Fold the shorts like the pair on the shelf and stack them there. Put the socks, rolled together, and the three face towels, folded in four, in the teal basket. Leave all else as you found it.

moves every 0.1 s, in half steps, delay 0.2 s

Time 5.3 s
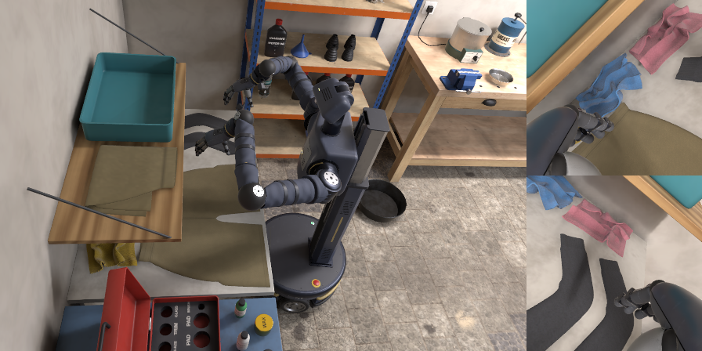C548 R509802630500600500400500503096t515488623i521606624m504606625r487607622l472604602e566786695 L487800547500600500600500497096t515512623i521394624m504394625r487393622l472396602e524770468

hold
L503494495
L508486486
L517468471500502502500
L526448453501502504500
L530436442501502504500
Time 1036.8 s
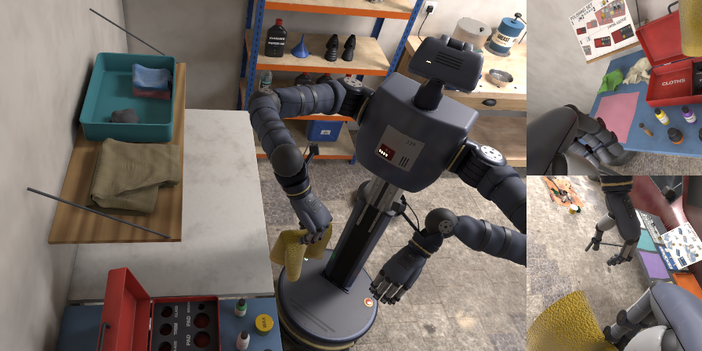C548 R562713391497600502585503447004t521529626i524548625m505548626r487547622l473549610e526685470 L614736373494600494567508574032t515477624i521430626m504430625r487429622l473427609e717691384

L498500502 B497500579
B497500576
B497500571
B498500566
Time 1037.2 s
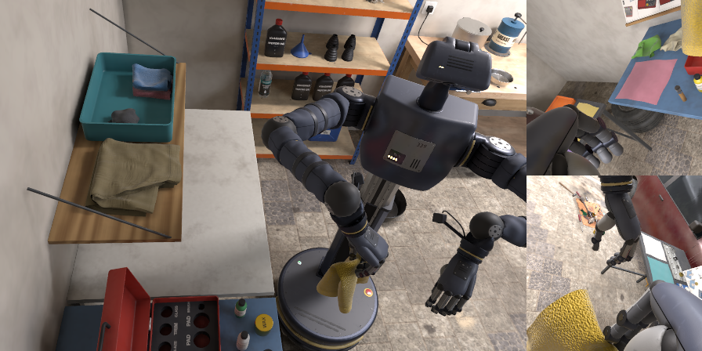C548 R592713375497600502595504469004t522529626i524548625m505547625r487547622l473549610e538685443 L646736370496600493547509588032t515477624i521430626m504430625r487429622l473427609e744691404

B498500561
R496500501 B498500556
R496500501 B498500551
L496498501 B498500545
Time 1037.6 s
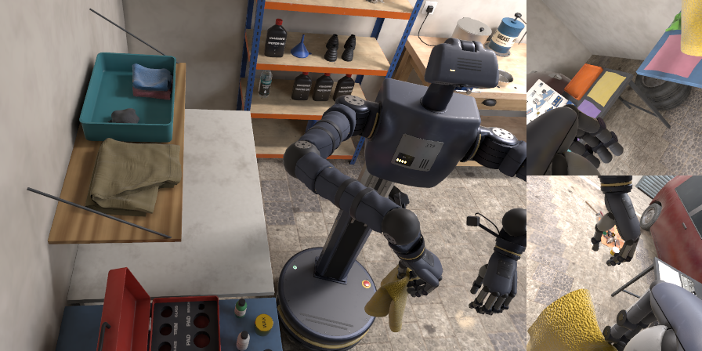C548 R619713367496600501599504488003t523529625i524548625m505546625r487547622l473549610e552685424 L673736373497600492530509595032t515477624i521430626m504430625r487429622l473427609e761691424

B498500538
L498498500500502500500 B499500531
R496498501 L498500500 B499500524
B499500517
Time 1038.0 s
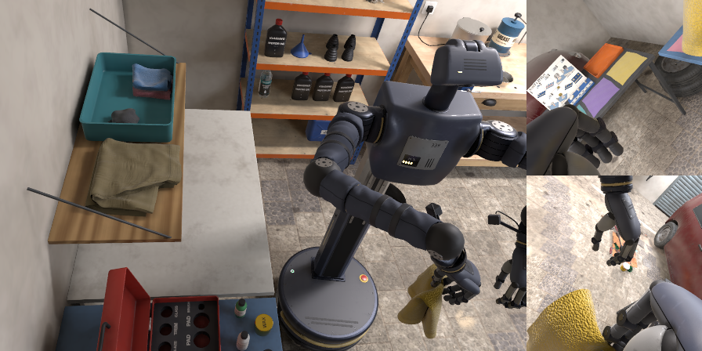C548 R637713365496600500600504501003t524529625i524548625m505546625r487547622l473549610e562685414 L689736378499600492517508598032t515477624i521430626m504430625r487429622l473427609e770691439

R496500501 L496500499 B500500509
B499500503
B492500500
B481500499
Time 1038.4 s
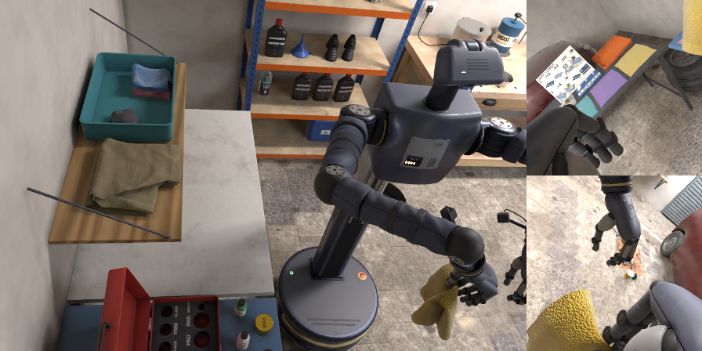C548 R643713365496600500600504505003t524529625i524548625m505546625r487547622l473549610e565685412 L695736380499600492514509599032t515477624i521430626m504430625r487429622l473427609e772691443

B470500500
B460500501
B451500502
B443500502
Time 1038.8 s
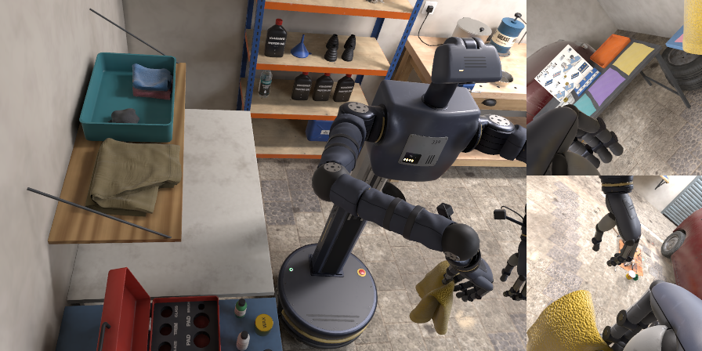C548 R642714372497600501600503505003t524529625i524548625m505546625r487547622l473549610e564685423 L694736387499600492514508599032t515477624i521430626m504430625r487429622l473427609e772691454

B438500502
R498498500 B435500501
B433500501
B432500501
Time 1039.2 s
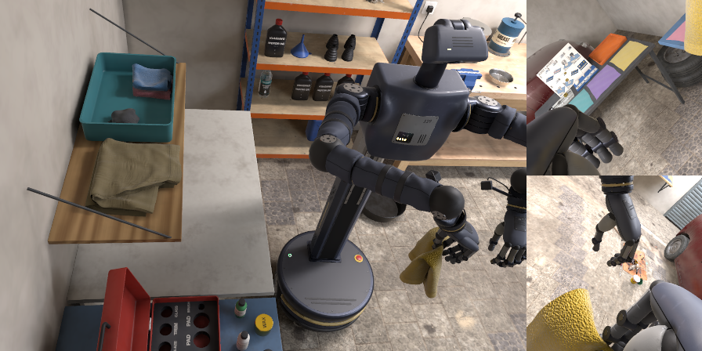C548 R642713399497600500600503505003t524529625i524548625m505546625r487547622l473549610e563685449 L694736414499600492514508599032t515477624i521430626m504430625r487429622l473427609e771691481

B434500501
B438500501
B444500501
B451500500
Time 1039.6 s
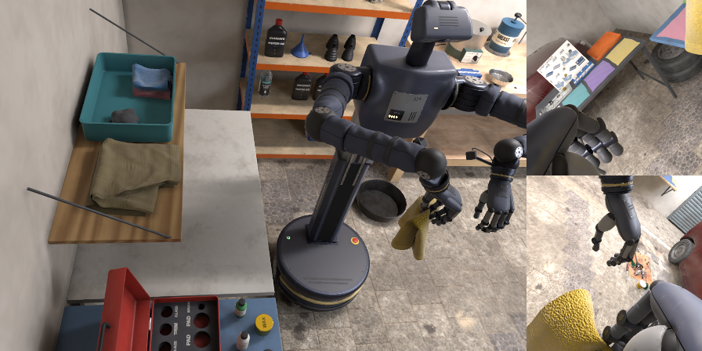C548 R641713428497600500600503505003t524529625i524548625m505546625r487547622l473549610e563685477 L693735443499600491513509599032t515477624i521430626m504430625r487429622l473427609e770691509

B460500500
B470500500
B481500500
B491500500
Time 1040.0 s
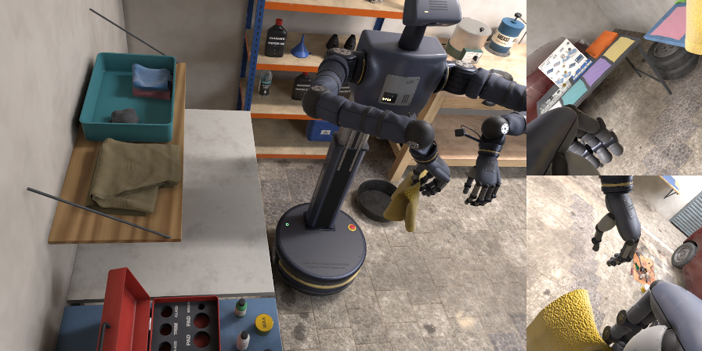C548 R640712448497600500600503505003t524529625i524548625m505546625r487547622l473549610e562685495 L692735463499600491513509599032t515477624i521430626m504430625r487429622l473427609e769691527

B498500497
R501504492 B500500490
B498500482
B497500474
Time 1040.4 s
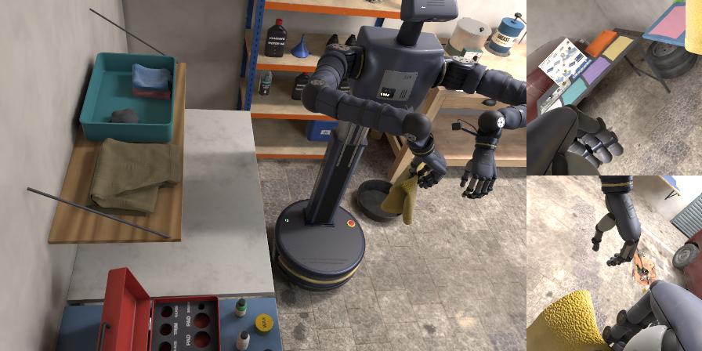C548 R640713451497600500600503505003t524529625i524548625m505546625r487547622l473549610e561685498 L692735466499600491513509599032t515477624i521430626m504430625r487429622l473427609e769691529

R494496509500502500500 B496500468
L495496507 B495500461
B494500455
B494500449
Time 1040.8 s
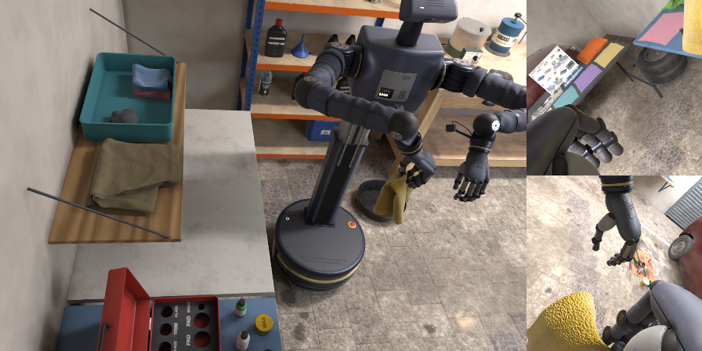C548 R628713453496600501600504496003t523529625i524548625m505546625r487547622l473549610e553685508 L681736464498600492521508597032t515477624i521430626m504430625r487429622l473427609e762691519

Rt495528490 B493500444
R498500498 L498500498 B492500439
B491500434
L497498505 B491500429
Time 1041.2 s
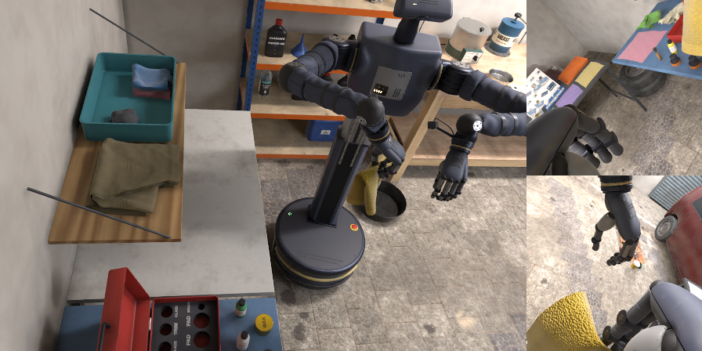C548 R607713460496600501598504481003t523529625i524548625m505546625r487547622l473549610e540685527 L661736462497600492536508593032t515477624i521430626m504430625r487429622l473427609e749691504

R499498504 B491500424
B490500421
B490501419
R500500502 B489501417
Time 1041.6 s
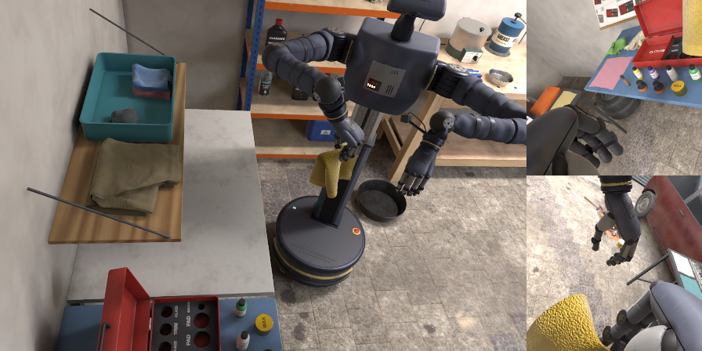C548 R579713476497600502592504460003t521529626i524548625m505547625r487547622l473549610e528685556 L632735466495600493555508583032t515477624i521430626m504430625r487429622l473427609e727691488

B489501415
B489501414
L501498504 B489501414
B489501415
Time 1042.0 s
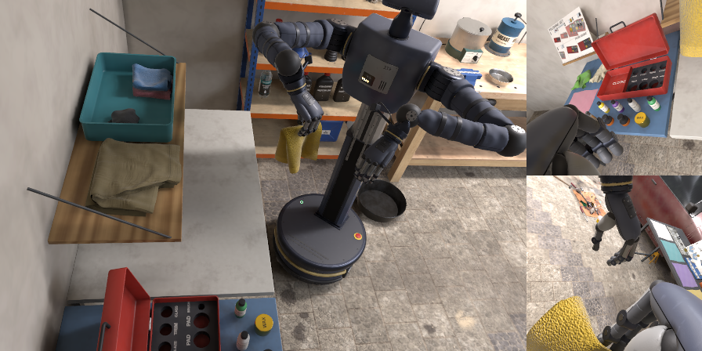C548 R552713501498600503579504439004t520529625i524548625m505548626r487547622l473549610e523685591 L602736478494600494574508567032t515477624i521430626m504430625r487429622l473427609e698691475

B489501416
B490501417
B490501420
B490501423
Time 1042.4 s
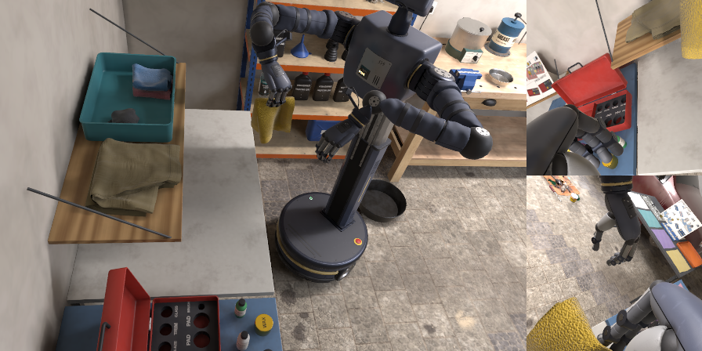C548 R533713532498600503561504421004t518530625i524548625m505548626r487547622l473549610e527685627 L575736498493600496588508546032t515477624i521430626m504430625r487429622l473427609e667691471

B490501426
B491501430
B492501435
R502498498 L502500498 B493501441
